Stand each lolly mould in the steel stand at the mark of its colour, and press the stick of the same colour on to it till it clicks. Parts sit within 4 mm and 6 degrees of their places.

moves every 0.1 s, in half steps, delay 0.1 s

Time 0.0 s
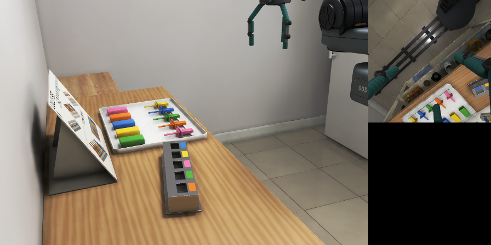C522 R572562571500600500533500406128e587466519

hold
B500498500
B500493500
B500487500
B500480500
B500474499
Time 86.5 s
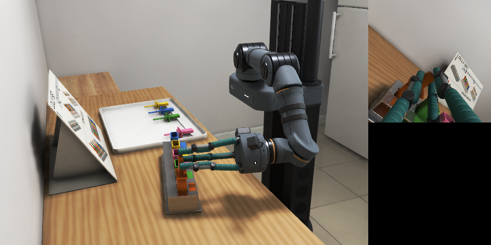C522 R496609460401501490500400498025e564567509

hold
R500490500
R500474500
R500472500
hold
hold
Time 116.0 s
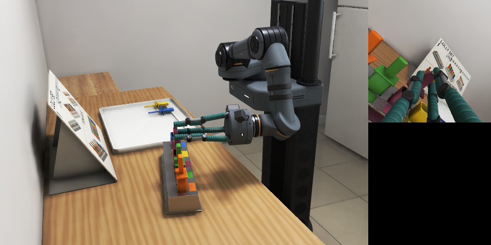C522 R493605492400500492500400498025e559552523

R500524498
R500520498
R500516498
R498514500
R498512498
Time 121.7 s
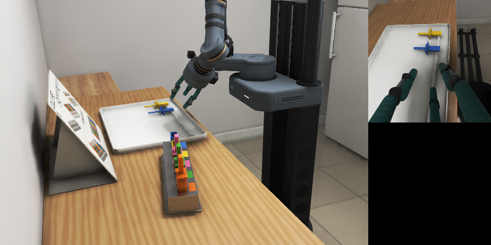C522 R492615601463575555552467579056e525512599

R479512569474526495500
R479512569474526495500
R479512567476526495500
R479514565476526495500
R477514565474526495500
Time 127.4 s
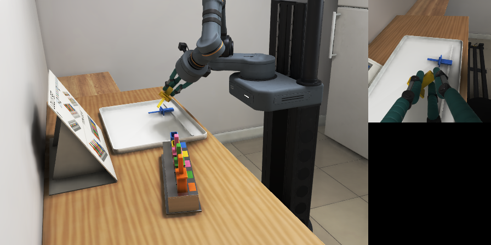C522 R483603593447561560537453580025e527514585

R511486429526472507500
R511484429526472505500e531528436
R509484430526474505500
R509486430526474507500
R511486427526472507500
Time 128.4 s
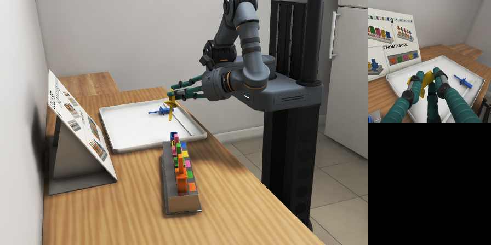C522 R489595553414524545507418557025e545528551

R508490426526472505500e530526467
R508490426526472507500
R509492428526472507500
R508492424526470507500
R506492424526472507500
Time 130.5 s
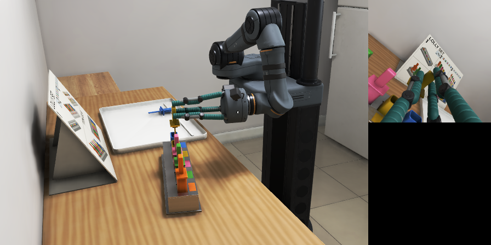C522 R491596507400501490499400496025e557541535

R502542500
R500536500
R500530500
R500526498
R500524498
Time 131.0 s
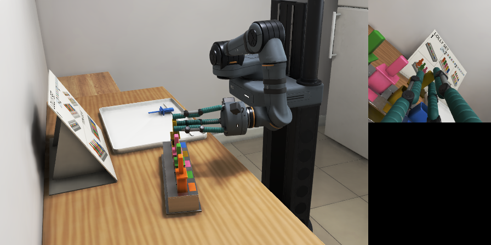C522 R491605507400500491500400496025e558549531

R500522498
R500520498
R500518498
R500516498
R500512498
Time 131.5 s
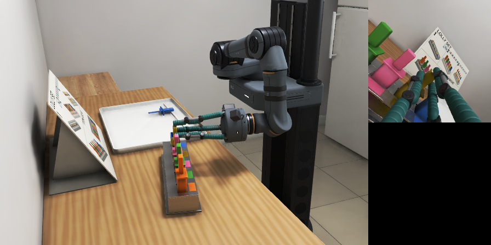C522 R491609507400500491500400497025e559553530

R498512498502500496500
hold
hold
R498512496
R498500496
R498482496
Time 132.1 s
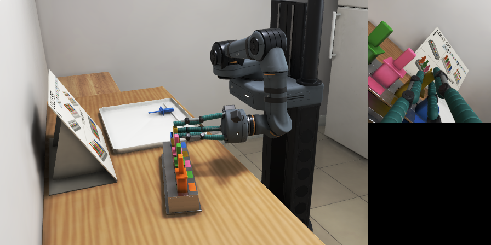C522 R491609507400500491500400496025e559553530

R498472498
R500480502
hold
R500500500
hold
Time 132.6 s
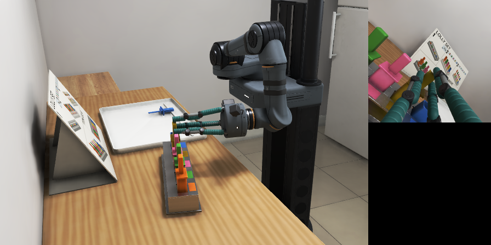C522 R491606507400502491499400496025e558548531

R500500500
R500512500
R500520500
R500518500
R500512500500500500516
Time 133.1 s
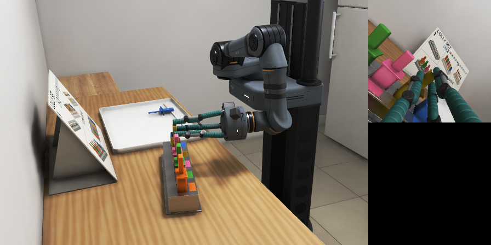C522 R491609507400501491499400496025e559551530

hold
hold
hold
hold
hold
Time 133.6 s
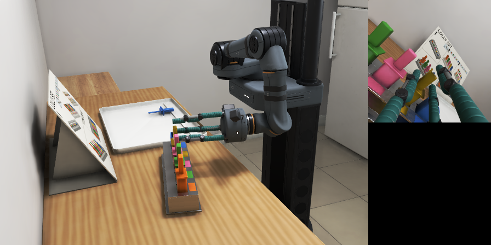C522 R491609507400501491499400496042e559552530

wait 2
R512496503494506498500e504500506
R524492509486514497500
R531488519480520495500
R531488529478524495514
R528488543476526495500
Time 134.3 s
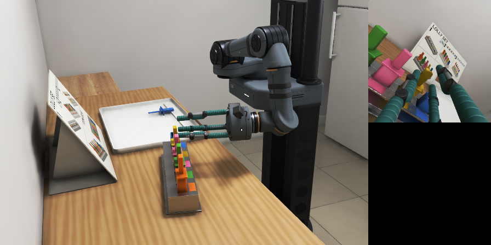C522 R497607510400504502496400508042e562550530

R523490555474528495500
R517496561474528495500
R509500562476526495500
R505502562476526495500
R501502564474528495500
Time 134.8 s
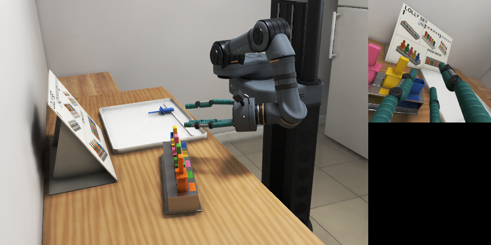C522 R501606526404512525497406533056e561545534

R499504562474528495500e471482527
R497504562476528495500e467486530
R495506562476528495500
R495506562476526495500
R495508560476526495500
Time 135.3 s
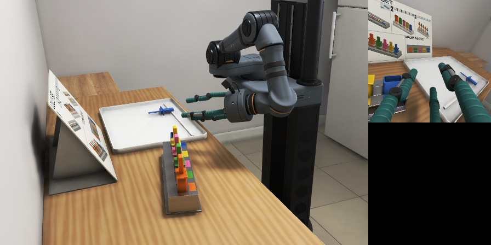C522 R501607543414525544504416555056e552539543

R493508558476528495500
R491508561474528493500
R491508561474528493500
R491510561476528495500
R491510559476526495500
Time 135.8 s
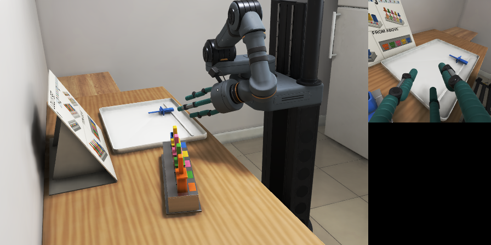C522 R499610560428541556517432571056e542532554

R491510559474526495500e463476564
R491510559474526493500
R489510559476526493500
R489510557476528495500
R487510557474528495500
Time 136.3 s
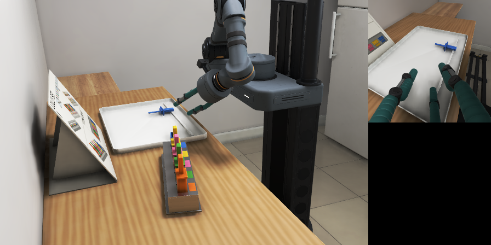C522 R496613576445558560533449579056e532524572

R487510557474526495500
R487512557476526493500
R489512555476526493500
R487510555474526495500
R487510557474526495500
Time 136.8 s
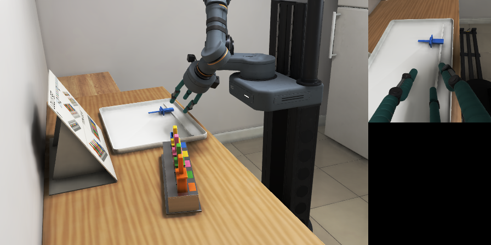C522 R492616591463575555551466579056e525516592

R487512557476526495500
R487512553476526495500
R485512553474526495500
R485512555474526495500
R485512555474526493500
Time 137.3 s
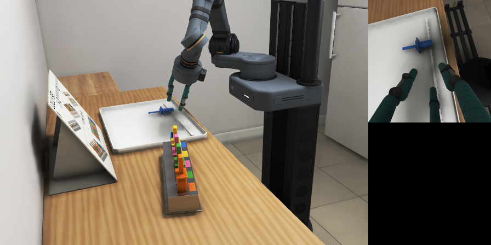C522 R488619606479588542569482570056e522511614

R485512553476526493500
R485512553476526495500
R485512553474526497500
R483512553474526497500e505504564
R482512551476526495500
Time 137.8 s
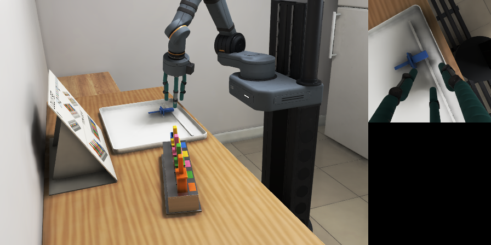C522 R483623621492597523584494554056e522509632

R484512545476526495500
R486514537476524497500
R491512528478520497500
R495508518484516497500
R496504508
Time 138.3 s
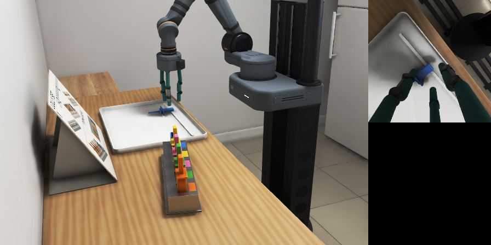C522 R480626631500600502594500534056e520511644

R498502500498502500500
hold
hold
R502516500500500500486
R502530500
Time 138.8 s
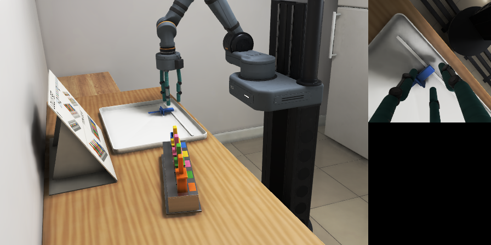C522 R479627632500600500595500532056e519511644

R502536500
R502534502
R500524500
R500514500
R500506500
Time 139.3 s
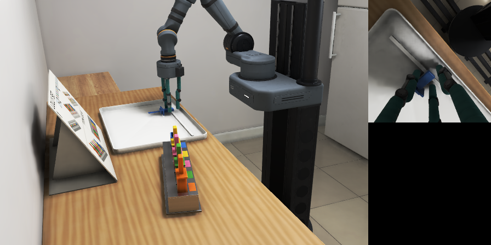C522 R480635632500600500595500532042e514514643

hold
hold
R500500500500500500483
hold
hold
hold
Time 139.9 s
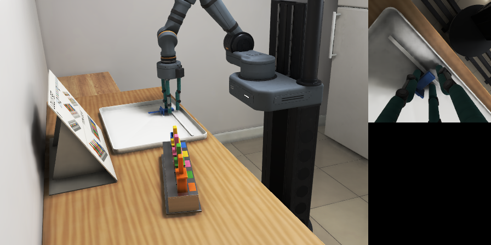C522 R480636632500600500595500532034e514515643

hold
hold
hold
hold
R500488496508494502473
R502476492514486503500
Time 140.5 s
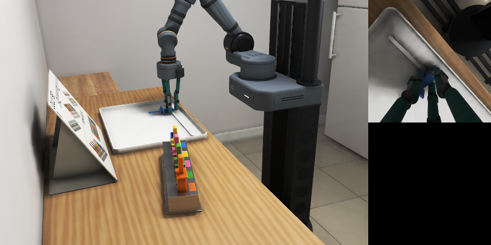C522 R480635632500600502594500534026e515514642

R503470484520478505500
R505468476526474505500
R504468468528474505500
R504468462528474507500
R506470458528474507500
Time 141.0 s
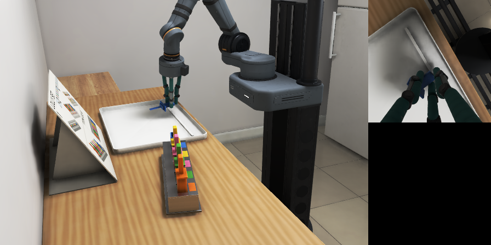C522 R481626625491597523584494554025e520510631

R508472456528474505500
R508474452526472505500
R506476452526472505500
R508476454526474505500
R508476452528474505500
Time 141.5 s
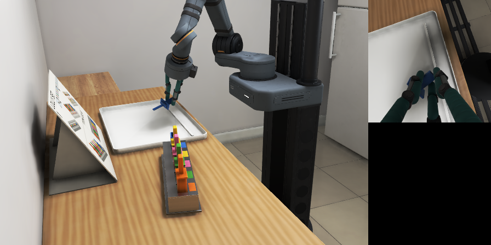C522 R483619612478587543568482571025e521511615

R506478450528472505500
R506478450526472507500
R508478452526474507500e515520435
R508480452528474505500
R506480450528472505500
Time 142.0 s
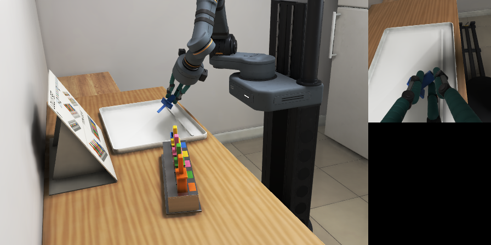C522 R485612598460573556550466580025e524515596

R506480448526472507500
R506482450526474507500
R506480450526474505500
R506480448526474505500
R506482448526472507500
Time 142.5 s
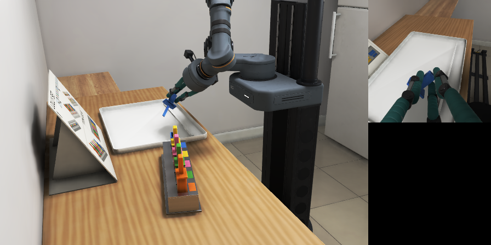C522 R487607584442555560531447579025e530520578

R506482448528472507500
R505482446528472507500
R505482446526472507500
R505482446526472507500
R505482446526474507500e532526458
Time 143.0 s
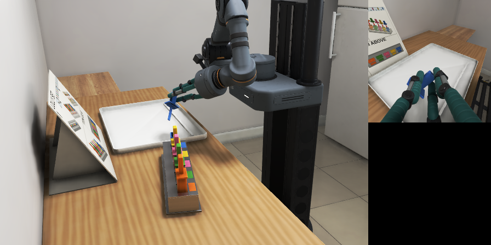C522 R489601569424536554515429569025e538526563

R505484444526474507500
R505484444526472505500
R505484446526472505500
R505484446526472507500
R505486446526472507500
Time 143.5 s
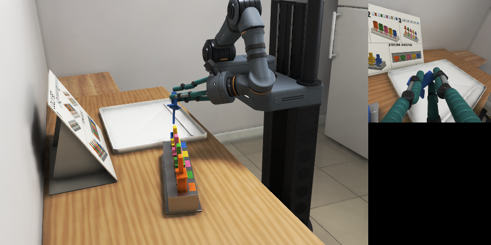C522 R490597554410520539503414551025e547531553

R505486442526472507500
R505486442526472507500
R503486444526472507500
R503488444526472505500e520508493
R503488442526472505500
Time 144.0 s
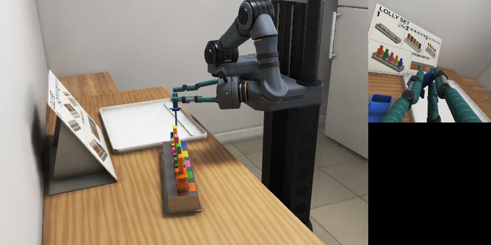C522 R491593538402507518498404527025e554534548

R501490442526472507500
R499494446526472507500
R496496454524474507500
R494500468520478505500
R493502480516484503500
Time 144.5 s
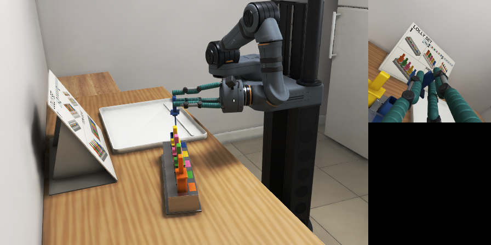C522 R491592524400500495500400504025e557535546

R494502490510490502500
hold
hold
hold
R500510502500502498500
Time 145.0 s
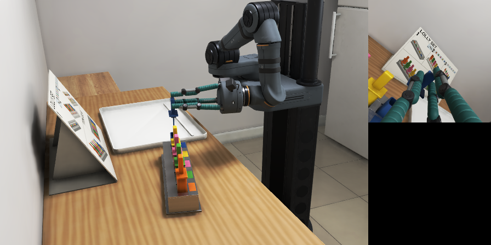C522 R490592523400500490500400499025e556535546

R498520502502502498500
R498530500
R500540500
R500542500
R500538500
